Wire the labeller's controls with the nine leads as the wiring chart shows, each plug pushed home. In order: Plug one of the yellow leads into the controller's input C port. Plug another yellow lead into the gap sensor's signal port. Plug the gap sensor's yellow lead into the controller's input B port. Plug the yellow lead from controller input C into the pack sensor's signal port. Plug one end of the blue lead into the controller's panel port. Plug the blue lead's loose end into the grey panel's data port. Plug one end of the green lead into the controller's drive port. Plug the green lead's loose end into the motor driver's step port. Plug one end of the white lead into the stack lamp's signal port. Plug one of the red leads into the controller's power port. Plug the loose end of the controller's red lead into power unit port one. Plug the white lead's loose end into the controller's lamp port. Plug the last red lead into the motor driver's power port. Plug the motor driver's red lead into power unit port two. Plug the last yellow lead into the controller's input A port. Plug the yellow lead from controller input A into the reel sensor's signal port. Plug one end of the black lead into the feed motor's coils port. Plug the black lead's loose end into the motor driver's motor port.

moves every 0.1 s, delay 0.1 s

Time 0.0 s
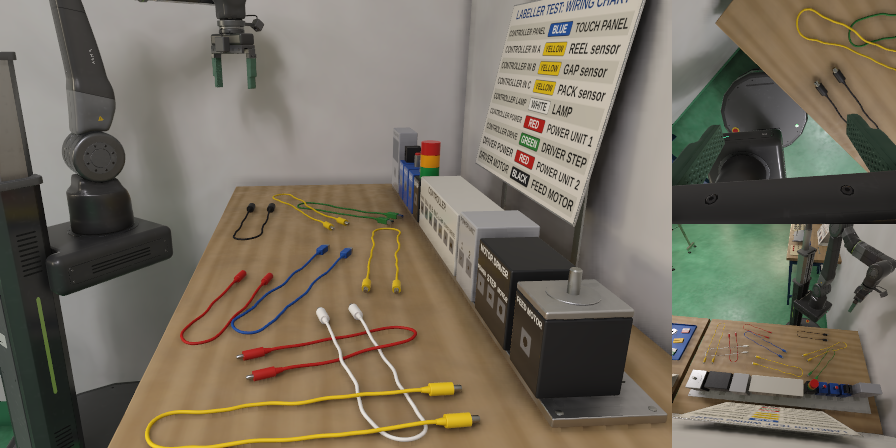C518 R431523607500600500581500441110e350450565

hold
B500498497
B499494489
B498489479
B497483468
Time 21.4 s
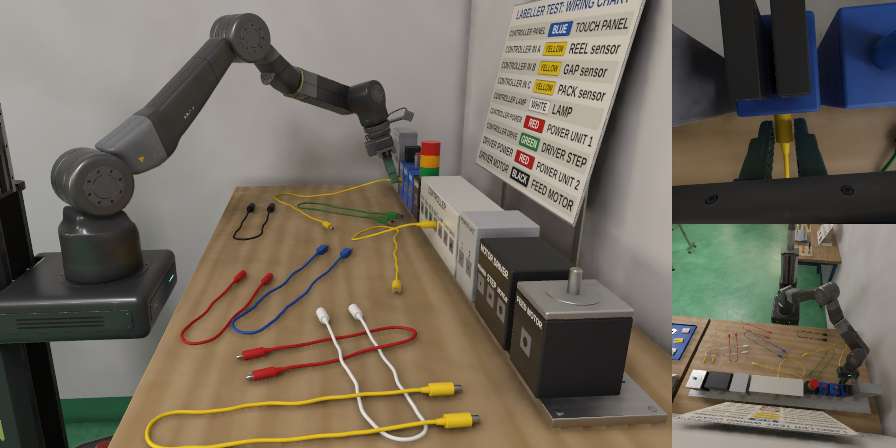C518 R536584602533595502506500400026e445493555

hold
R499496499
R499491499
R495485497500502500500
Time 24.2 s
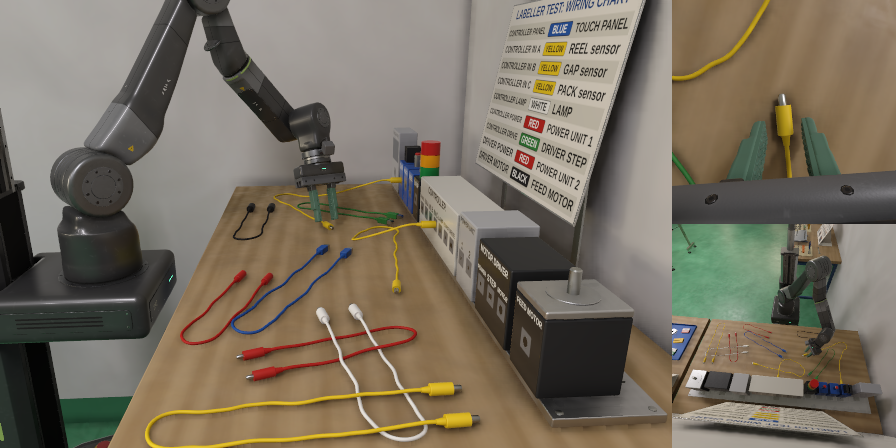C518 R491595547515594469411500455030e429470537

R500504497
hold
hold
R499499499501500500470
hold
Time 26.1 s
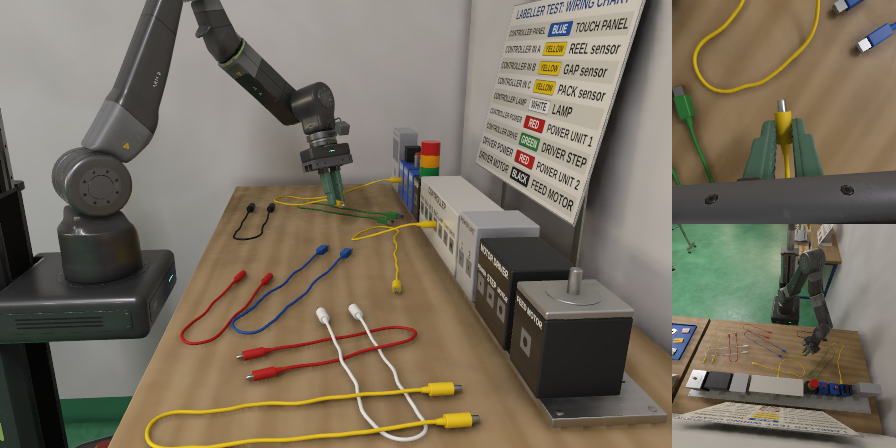C518 R497583542521594475423500436013e424464528

R539484461500463500500
R541491459500463500500
R541497460500465500500
R539501463500468500500
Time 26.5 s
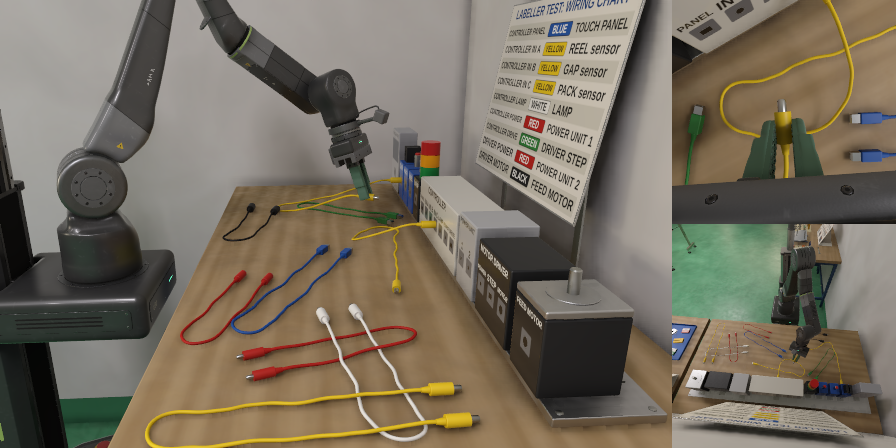C518 R515575525531595491471500404013e426462516

R536507471499475500500
R531512480499482500500
R523514490499490500500
R516514496500496500500
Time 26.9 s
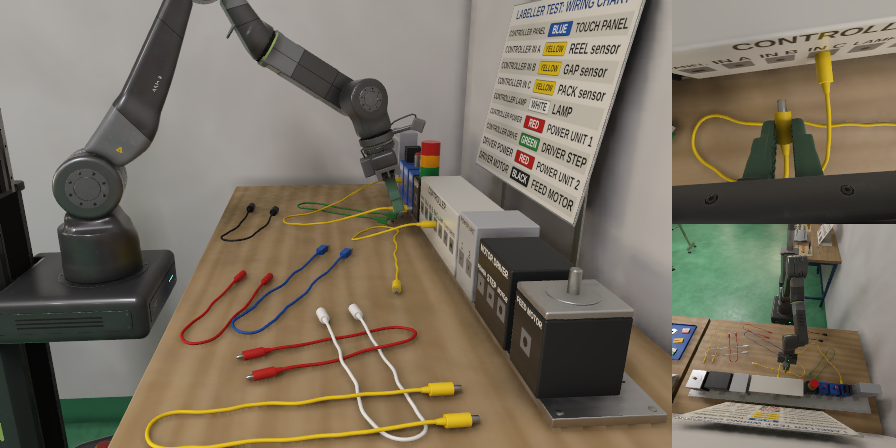C518 R530579514532595501504500400013e437466510

R510510499
R505506500
hold
hold
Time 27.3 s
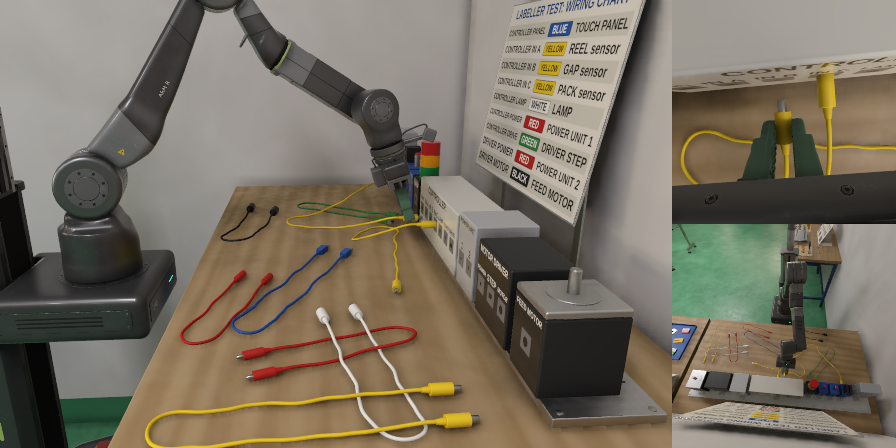C518 R534583514532595502505500400013e443470511

R499499500500499500500
hold
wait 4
R499500501
hold
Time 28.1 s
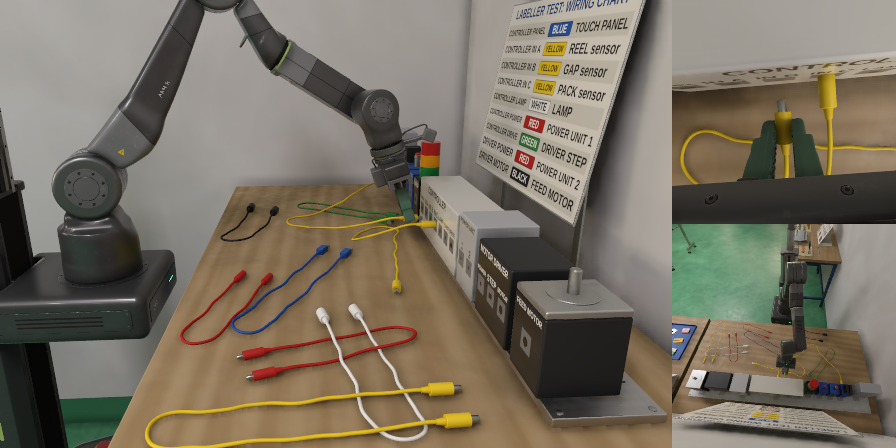C518 R534583514531595502506500400013e443470511

hold
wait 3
R502499499
R506499499
R508499500
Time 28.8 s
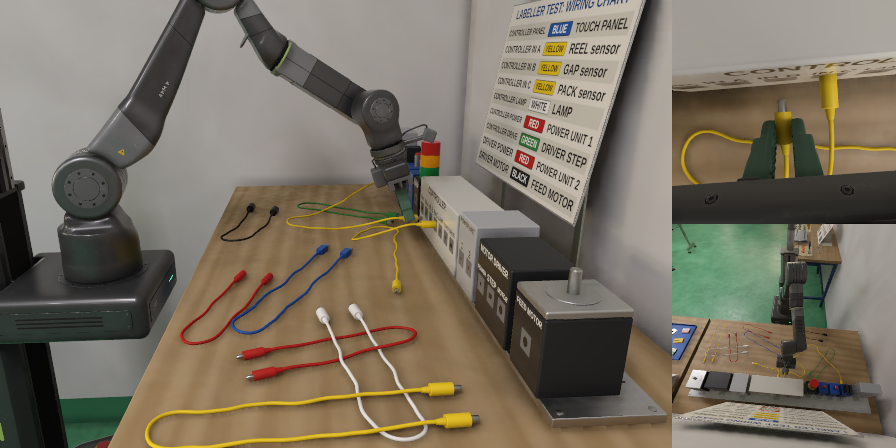C518 R535583514532595502506500400013e443471511

R509499500
R508499500
R509499500
R508499500
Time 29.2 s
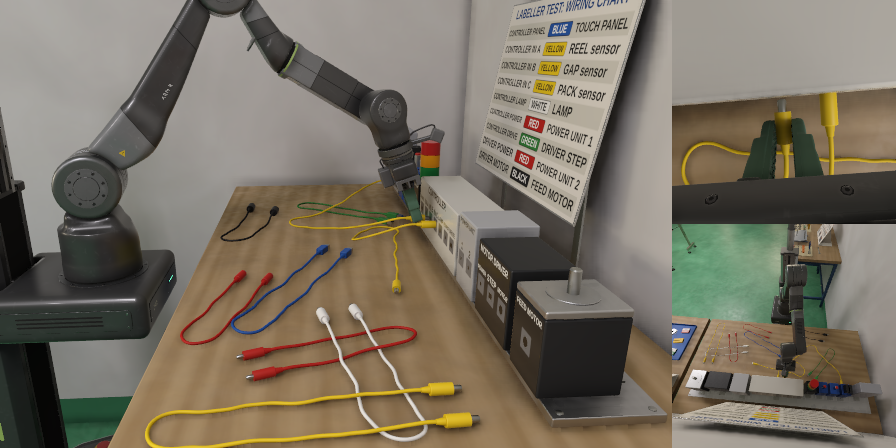C518 R538583514531595502506500400013e446472511

R509499500
R510499500
R512499500
hold
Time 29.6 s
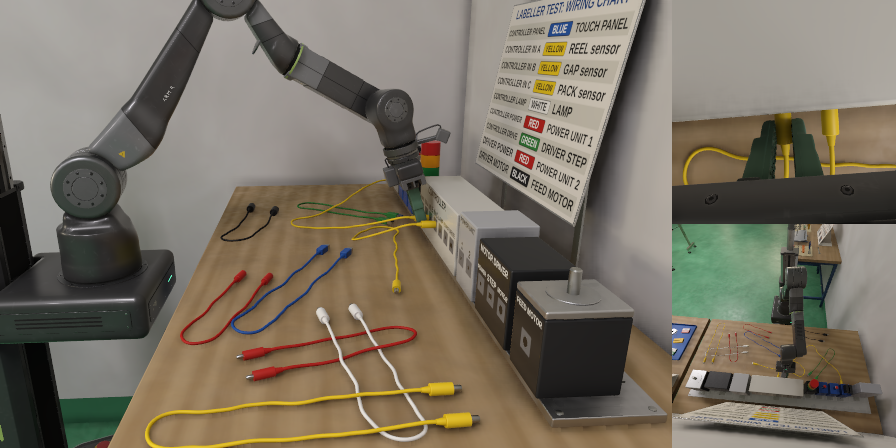C518 R540583514530595502506500400013e448474511

hold
hold
R502498500
R498498500
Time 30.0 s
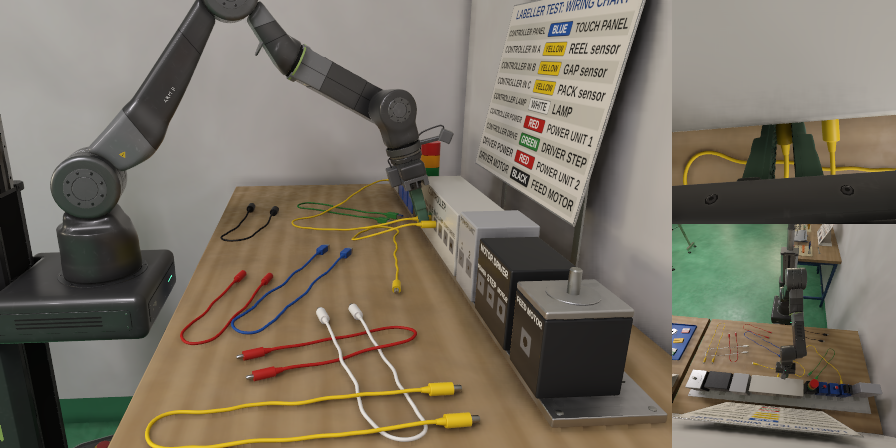C518 R541584514529596502506500400013e449475511

hold
R498498499
hold
hold
R498498499500500499512
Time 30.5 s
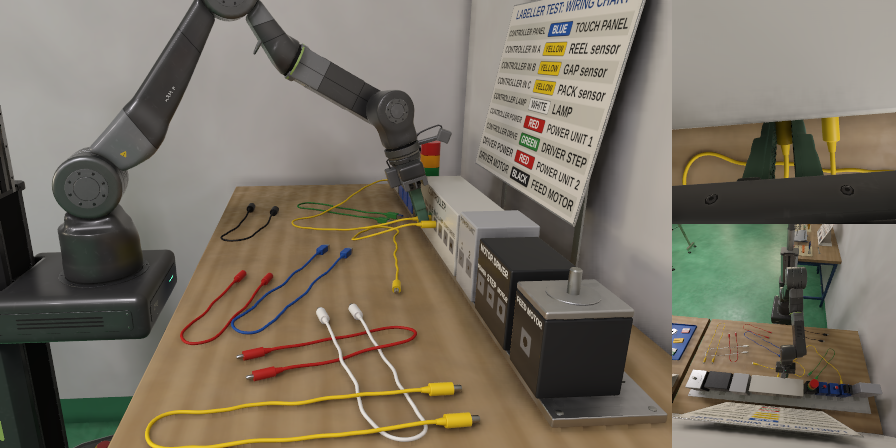C518 R541584514531595502506500400013e448474511

hold
hold
hold
hold
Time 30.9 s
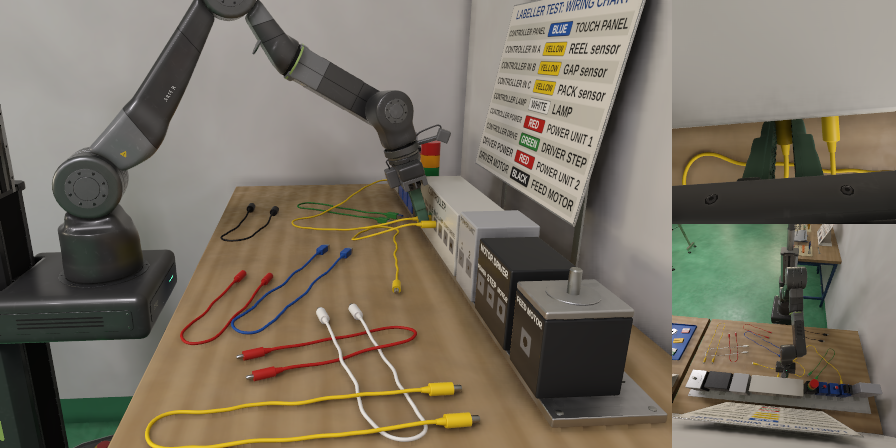C518 R541584514532595502506500400022e447474511

R499500500
R499498500
R499493500
R497486499500501500500
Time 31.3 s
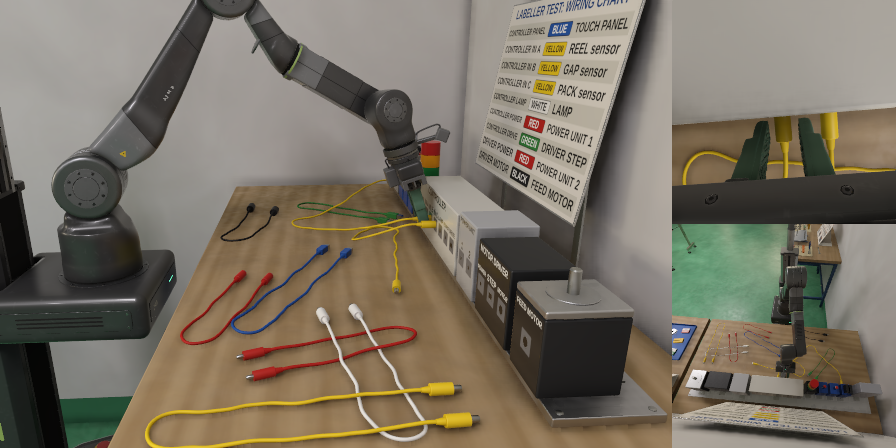C518 R541583514532595502506500400025e447473511

R494480496500503500500
R492477491500508500500
R490477483500515500500
R488481474500522500505
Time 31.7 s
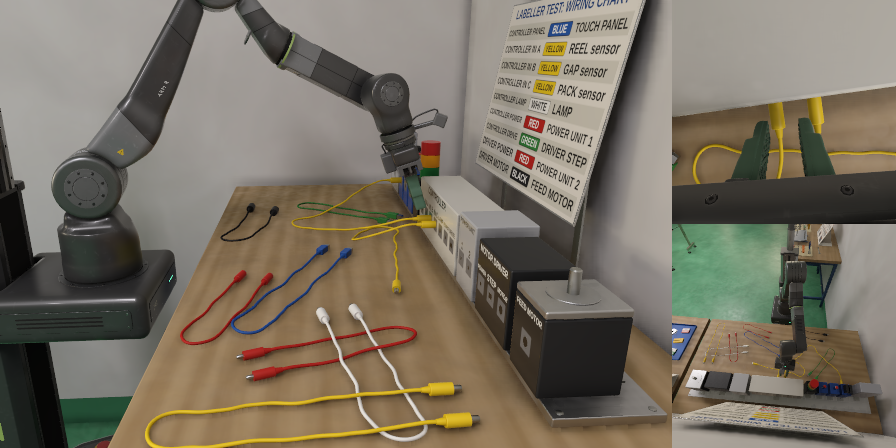C518 R539575512532595499498500400025e443470510

R488486466500529500500
R487493460500534500500
R486496458500536499500
R485499457499536499500
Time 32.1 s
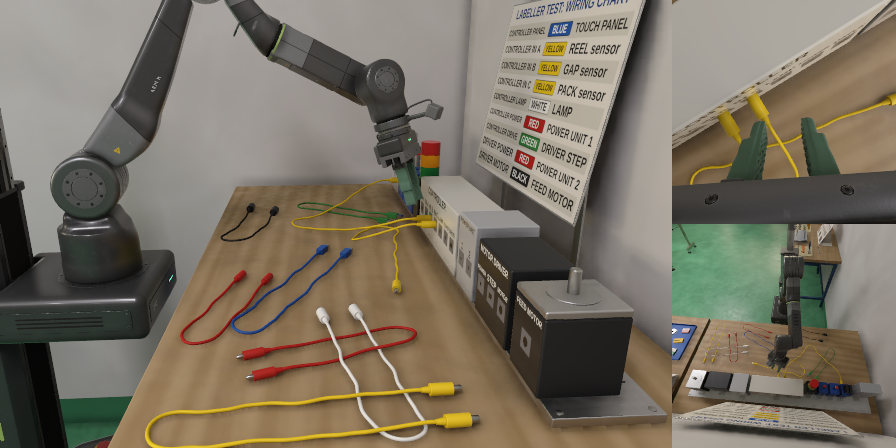C518 R534570497529595486455500411030e438467506

R485500458499536500500
R486504460499537500500
R487509464499537500500
R487517468499537500500
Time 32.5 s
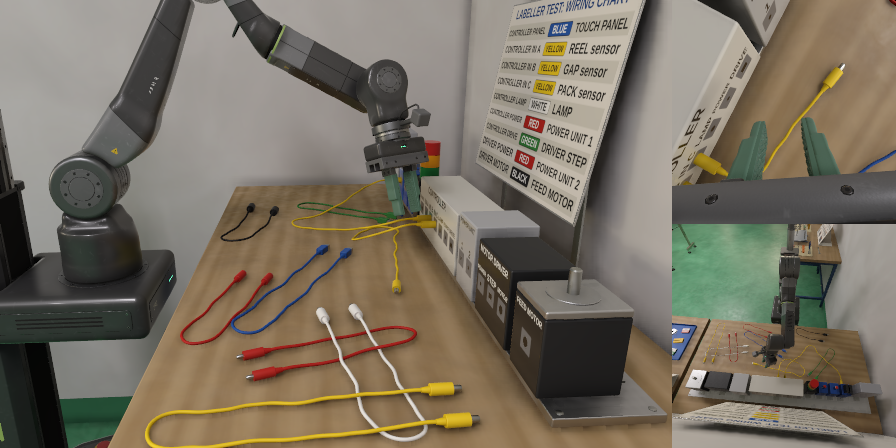C518 R528571479518594472416500446030e439467502

R488523472499537500500
R489526477499534500500
R491525481499529500500
R493520487500522499500
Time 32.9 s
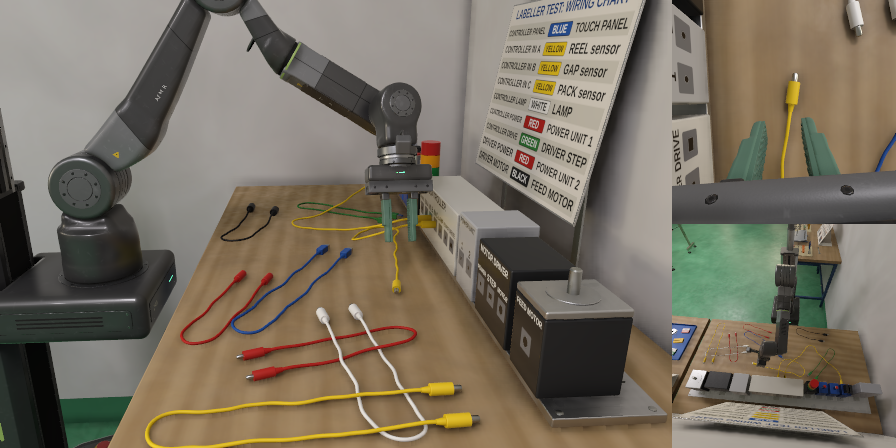C518 R524580469503594466401500490030e448472499

R495514492500515499500
R497507495500508500500
R498502498500503500500
R499500500
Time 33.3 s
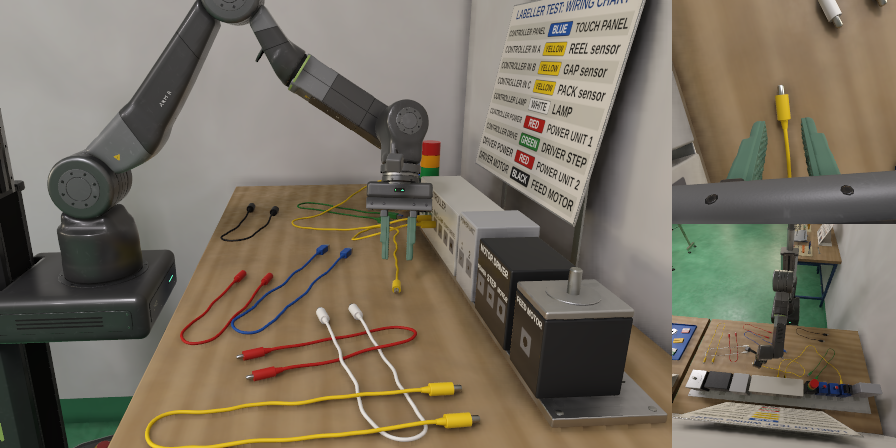C518 R523586464495594467401500514030e453476497

hold
hold
hold
R499506498
R499513495500499500500
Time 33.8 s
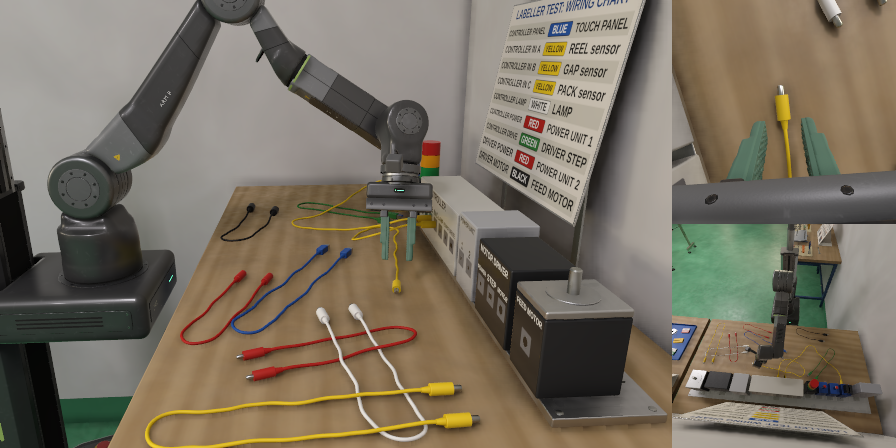C518 R523587464495594467401500515030e453476497

R499521492500498500500
R498523491500498500500
R498518493
R499510496
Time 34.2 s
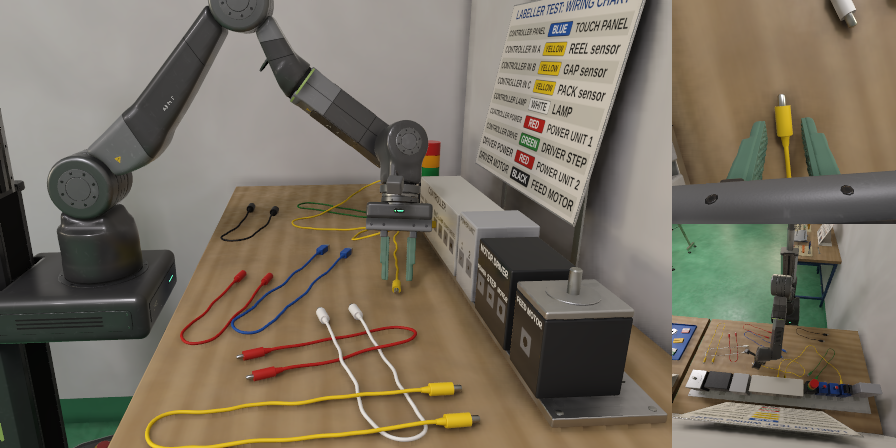C518 R522596461496594466401500512030e456480496

R499504499
hold
hold
R499499500500500500470
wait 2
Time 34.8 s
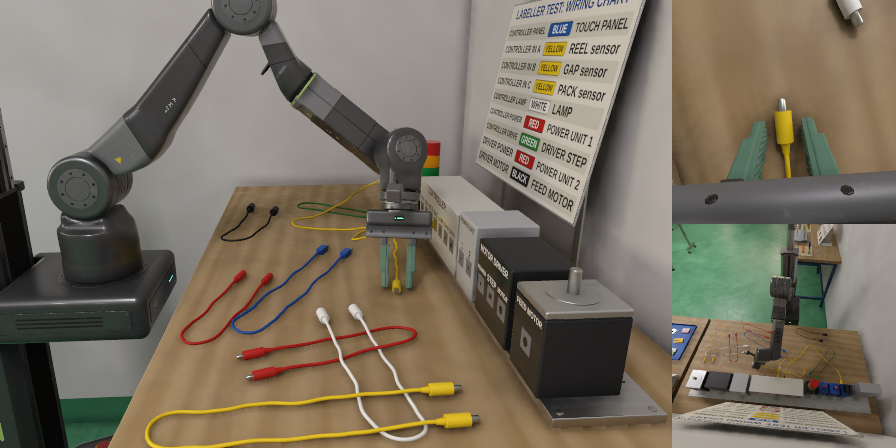C518 R522597460496594466401500512030e458481495

hold
hold
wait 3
R499495501
R498490502
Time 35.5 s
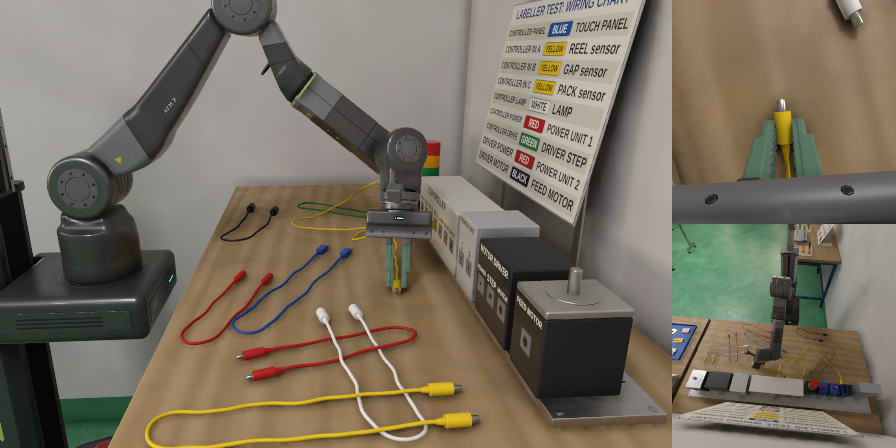C518 R522597460496594467401500512013e458481495

R497482506500497500500
R495474513500495500500
R491467525500491500500
R488463535500487500500
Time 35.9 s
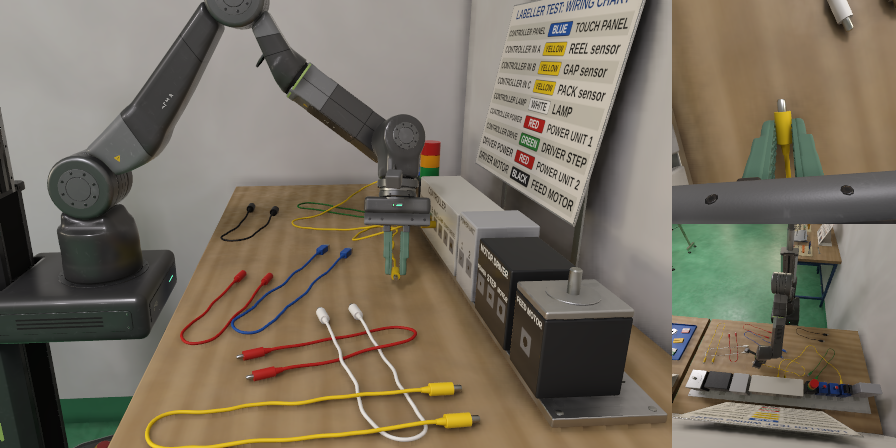C518 R522591463497594466400500508013e453477496

R485462544500484500500
R483465550500483500500
R482472554501482500500
R481480557501481501500
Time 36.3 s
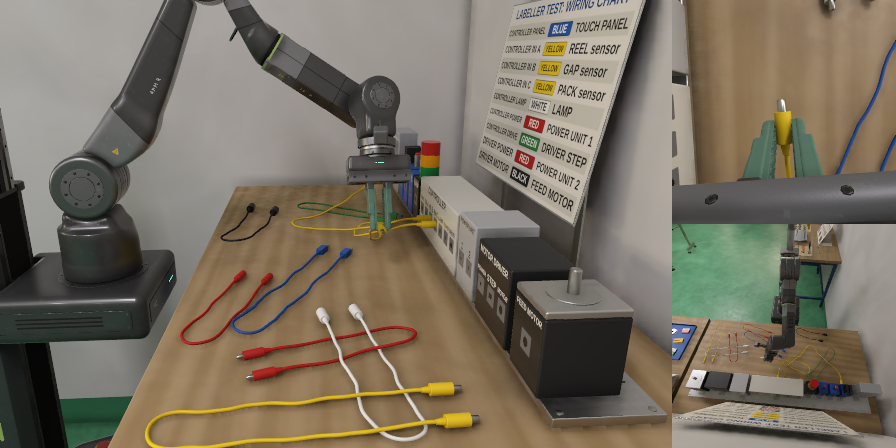C518 R516575481505594466401500486013e438466504

R480489560501481501500
R479495562501481500500
R479498563501481500500
R479499563501481500500
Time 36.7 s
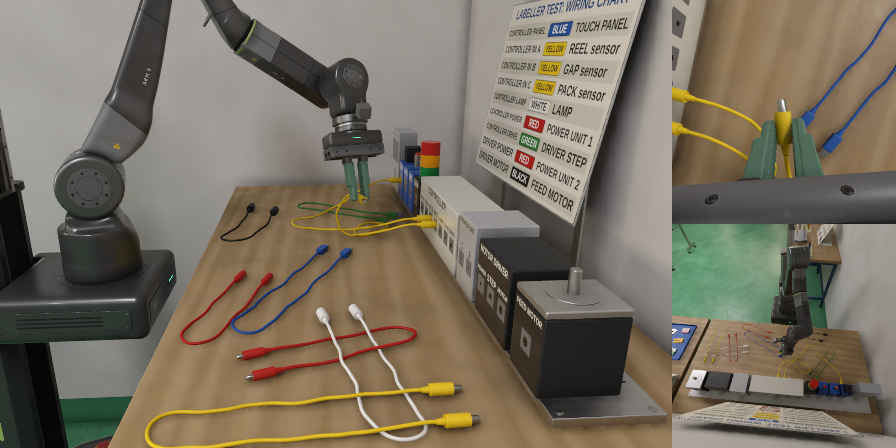C518 R507570506514594469409500460013e426461512

R479500563501481501500
R478501563501481501500
R479500564501481500500
R479500564501481500500
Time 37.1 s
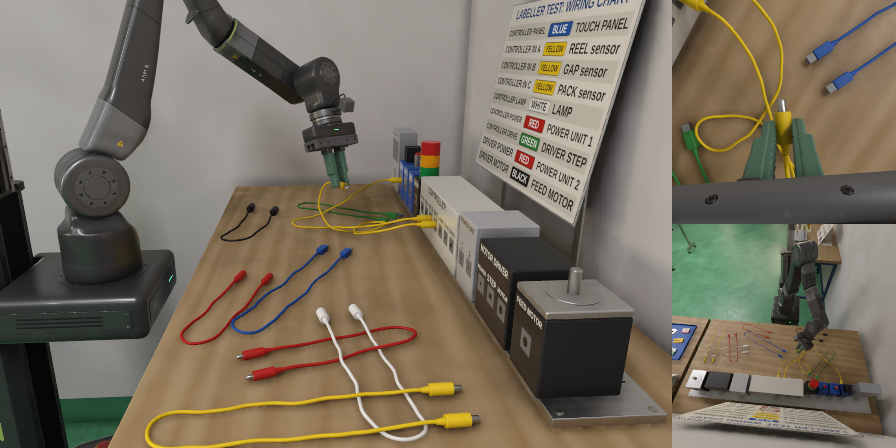C518 R499570529520594474421500438013e418459519

R478500564501481501500
R479500564501481501500
R482500562501482501500
R488500558501481501500
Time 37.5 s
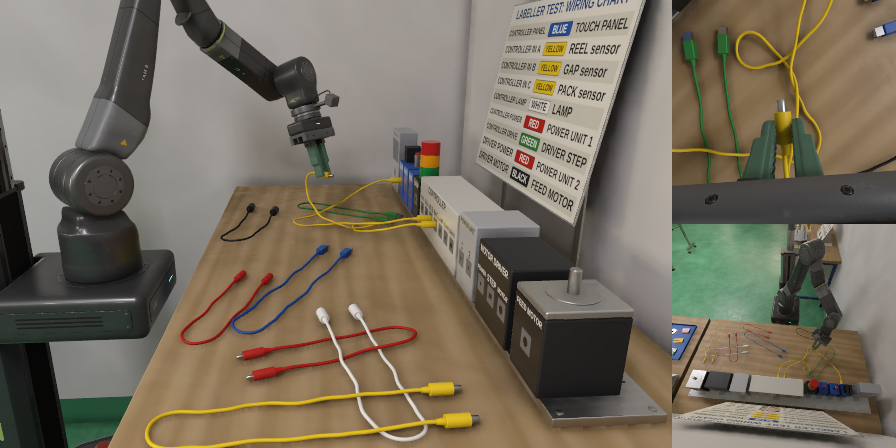C518 R488569560527594481444499417013e412460528

R504500548501481500500
R521500536501481500500
R540501522501481501500
R554501512501481501500
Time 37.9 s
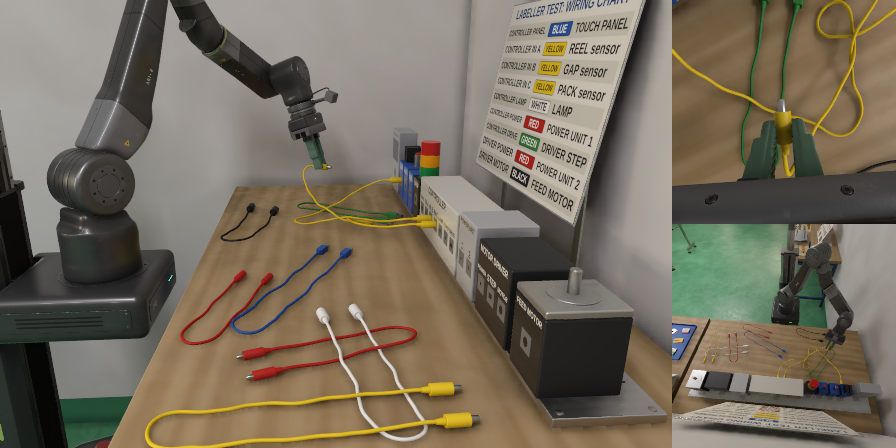C518 R489570580530595489469499405013e413463536

R561504506501482500500
R560510504501483499500
R553517502500486499500
R545522501500490499500
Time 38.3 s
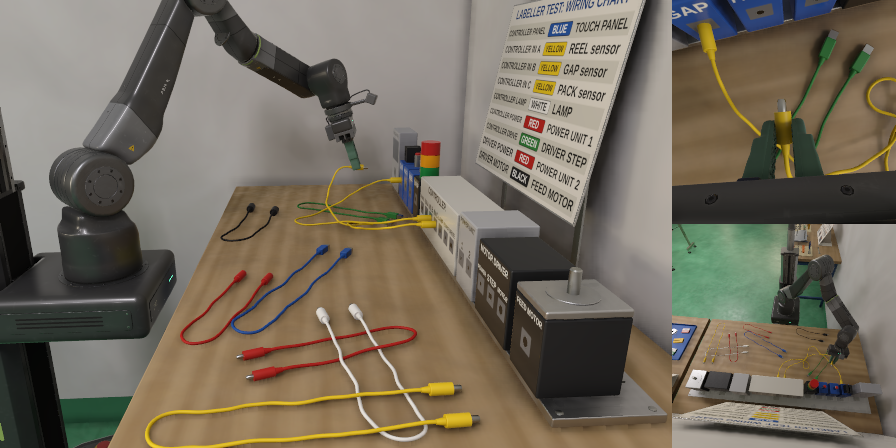C518 R510571585530595498492500400013e428472541

R533523501500494499500
R521520500
R511513500
R506506499501500500500
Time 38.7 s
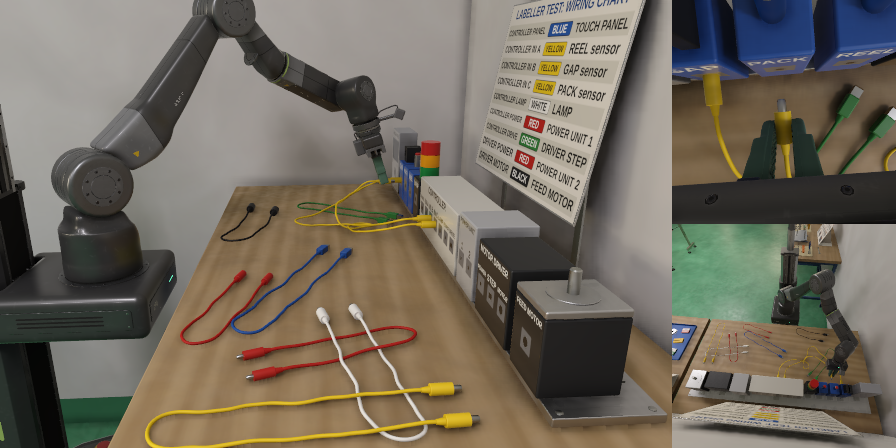C518 R528582586531595501506500400013e439482545

R502501499
R500500499
hold
hold
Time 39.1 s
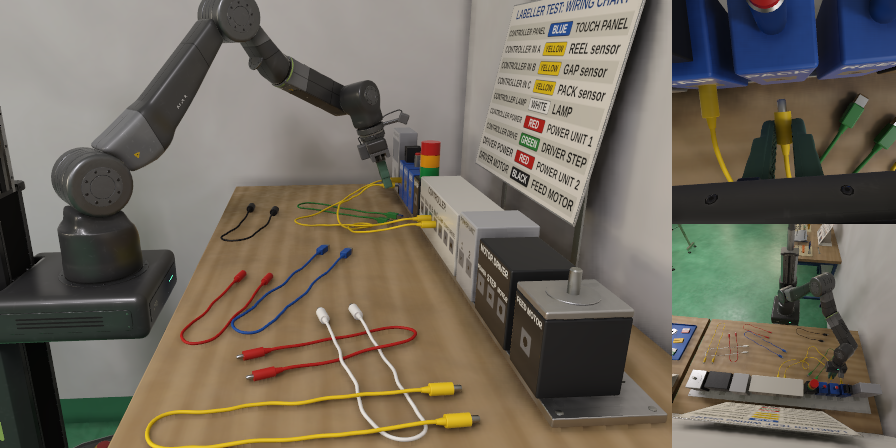C518 R530583586531595502506500400013e441483545

R503499499
R506499499
R508500498
R508499499
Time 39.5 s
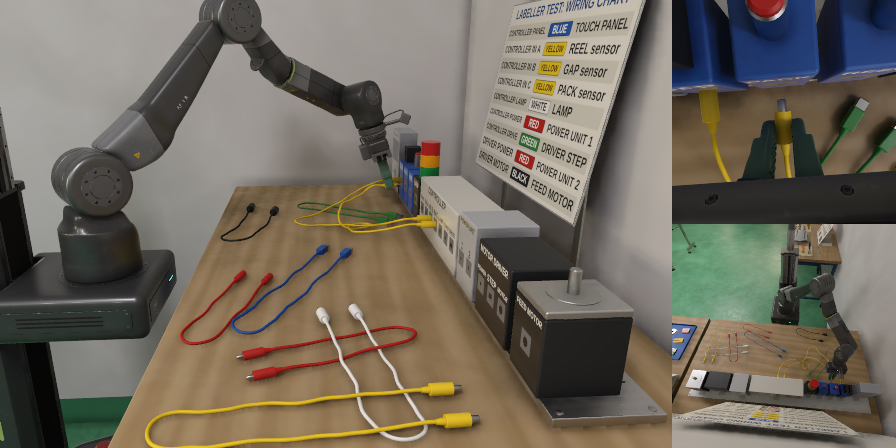C518 R531584586531595502506500400013e442484546

R509498499
R508499500
R508500500
R509499500
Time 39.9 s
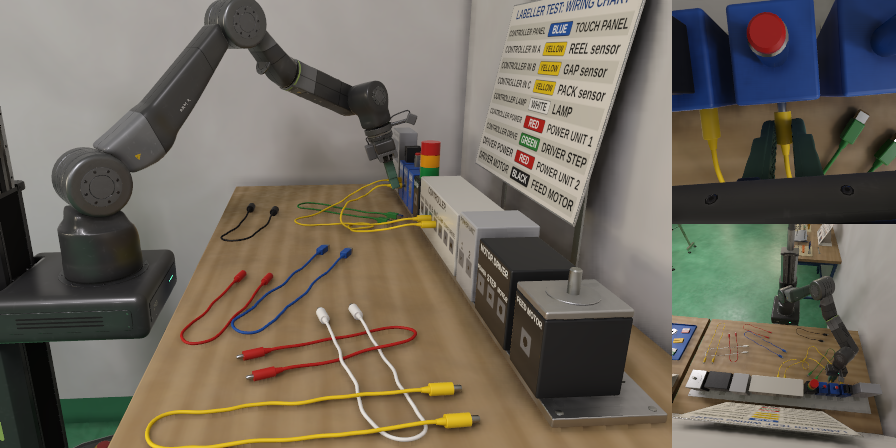C518 R535584586530595502506500400013e444486546

R510499500
R511499500
hold
hold
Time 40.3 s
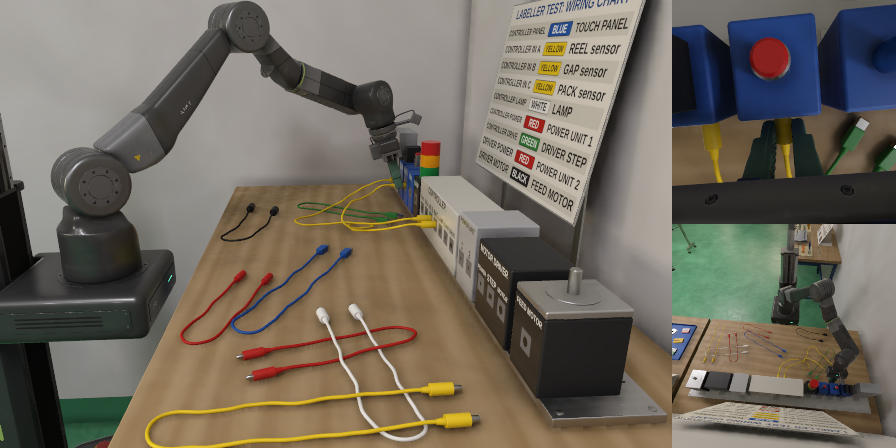C518 R537584586529596501505500400013e446489547

R502499499
R498499499
R497499499
hold
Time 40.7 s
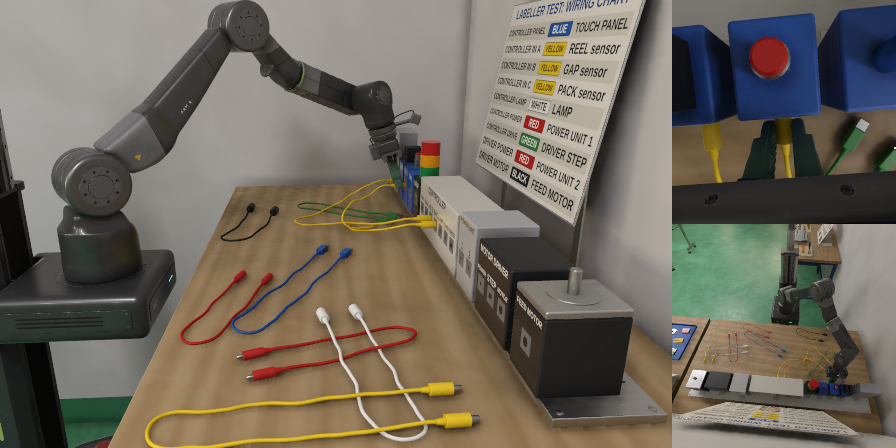C518 R537584586530595502506500400013e446488546

hold
R498499499500500500512
hold
hold
hold
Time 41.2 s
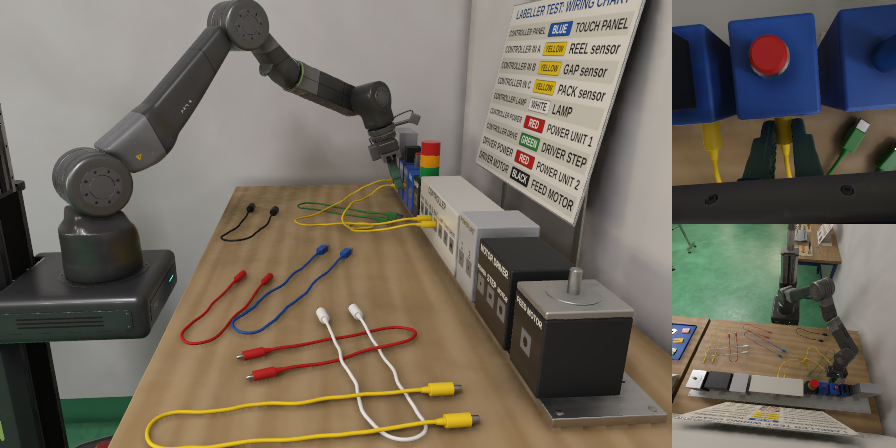C518 R537584586531595502506500400014e445487546

R498498499
hold
R499496499
R499492499
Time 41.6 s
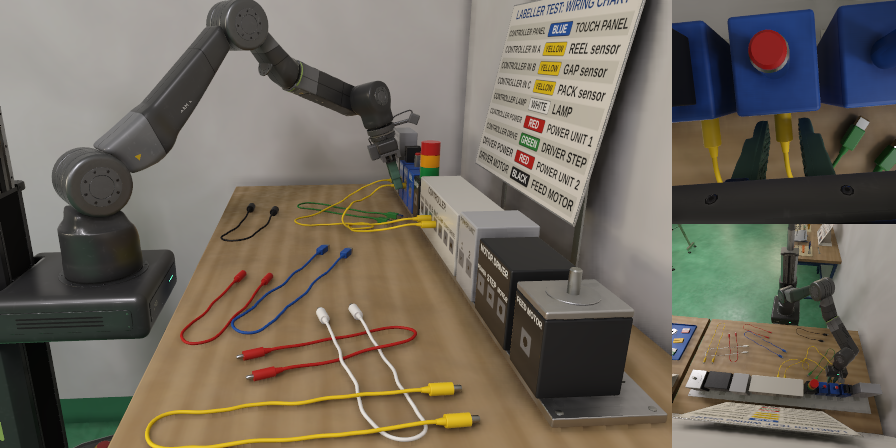C518 R536584586531595502506500400025e445487546

R497486497500499500500
R493479494500498500500
R489476486500496500500
R486475476500492499500
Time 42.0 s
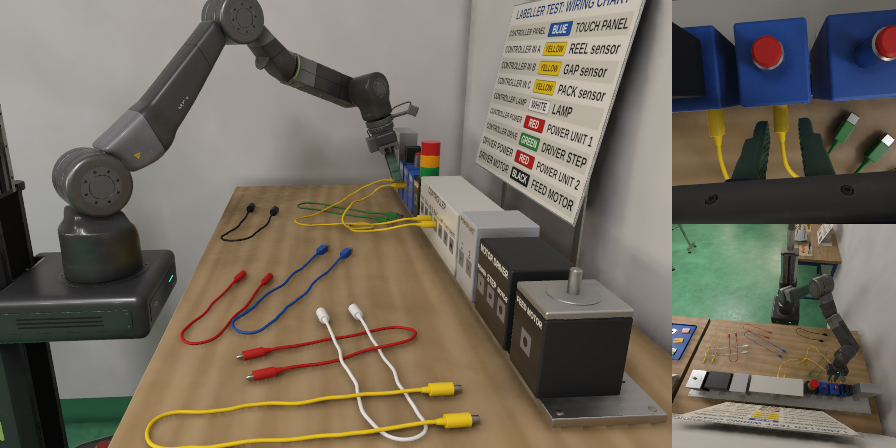C518 R535577585531595503508500400025e443484544

R483480463500488499505
R479486453500484500500
R477493447500482500500
R477496444500481500500
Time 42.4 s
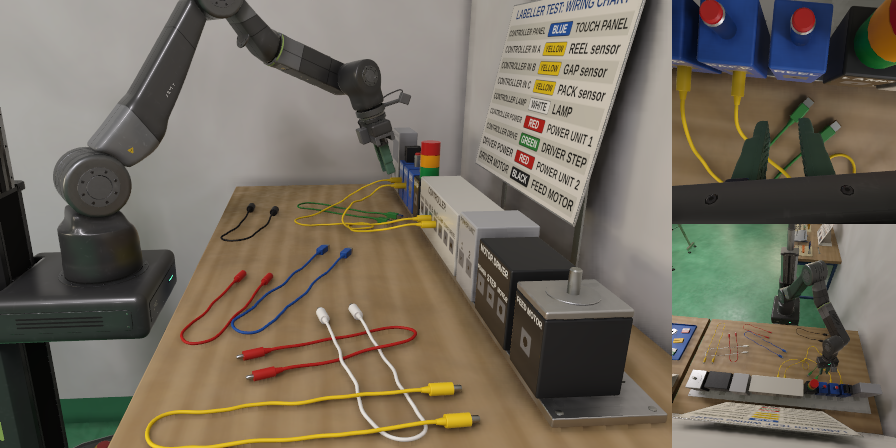C518 R528570568531595509527500404030e435472533

R476498442500481500500
R476499442500481500500
R476500442500480500500
R476499443500480499500
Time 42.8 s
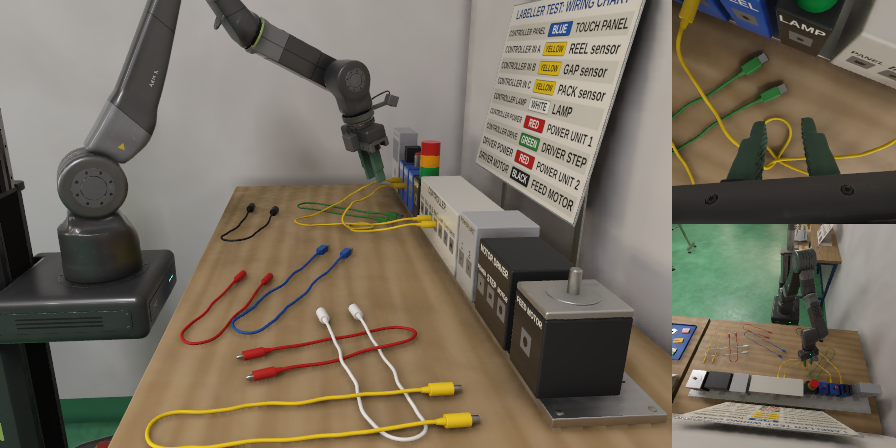C518 R518570544527594518553501415030e428463518

R476499443500480499500
R476500443500481500500
R477504446500481500500
R479509452499482500500
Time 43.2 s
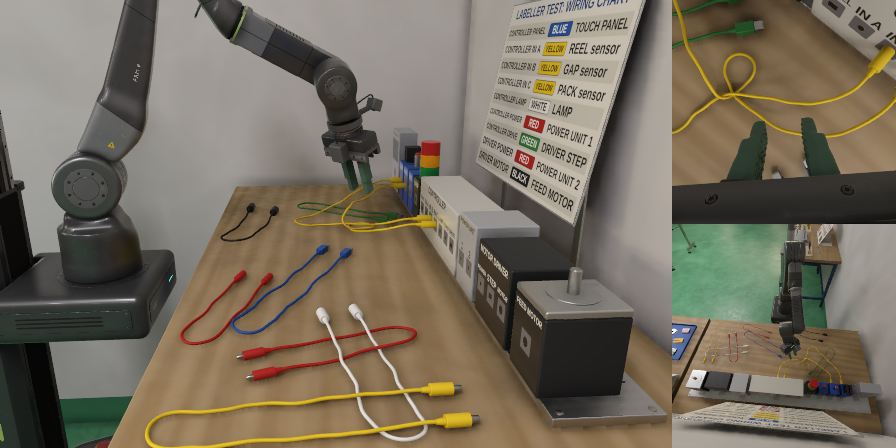C518 R509570520522594526575500434030e422458505

R482516459499483500500
R485523466500484500500
R488527473500486500500
R490526479500488500500
